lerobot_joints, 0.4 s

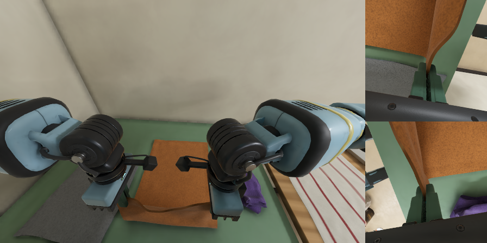R joints 125 29 -91 131 -77 86 15, 310 -80 962, -12 1 -99, 99 -7 -12, 3. L joints 131 43 -99 135 -75 84 -5, 325 155 960, -11 1 -99, -99 7 11, 3. Torso joints 405. Base. Head 0 38. Camera 200 0 1323, 79 0 -62, 0 -100 0
{"right_j1.pos": 124.6, "right_j2.pos": 29.4, "right_j3.pos": -91.2, "right_j4.pos": 130.9, "right_j5.pos": -76.7, "right_j6.pos": 85.7, "right_j7.pos": 14.8, "right_grip.pos": 3, "left_j1.pos": 131.1, "left_j2.pos": 43.2, "left_j3.pos": -99.0, "left_j4.pos": 134.5, "left_j5.pos": -75.3, "left_j6.pos": 84.0, "left_j7.pos": -4.9, "left_grip.pos": 3, "t1.pos": 405.3, "forward.pos": 0.0, "left.pos": 0.0, "turn_left.pos": 0.0, "pan.pos": 0.1, "tilt.pos": 38.1}

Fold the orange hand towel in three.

{"right_j1.pos": 122.1, "right_j2.pos": 29.9, "right_j3.pos": -96.2, "right_j4.pos": 121.7, "right_j5.pos": -87.1, "right_j6.pos": 84.0, "right_j7.pos": 4.4, "right_grip.pos": 0, "left_j1.pos": 127.8, "left_j2.pos": 41.3, "left_j3.pos": -103.1, "left_j4.pos": 125.2, "left_j5.pos": -85.9, "left_j6.pos": 80.5, "left_j7.pos": -10.6, "left_grip.pos": 0, "t1.pos": 405.1, "forward.pos": 0.0, "left.pos": 0.0, "turn_left.pos": 0.0, "pan.pos": 0.1, "tilt.pos": 38.1}
